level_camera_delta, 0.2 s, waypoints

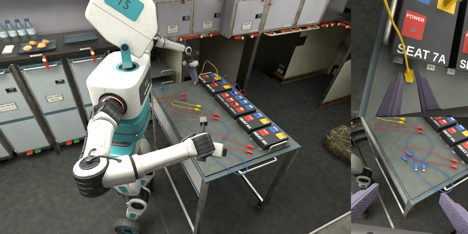R 121 660 578, 15 78 61, 97 0 -23, 128. L 169 881 1510, 31 95 -7, 66 -27 -70, 26. Base. Camera 1728, 1 64 77, 100 -1 0

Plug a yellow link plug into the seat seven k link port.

R500500500 L500506500500500500500 B500500500
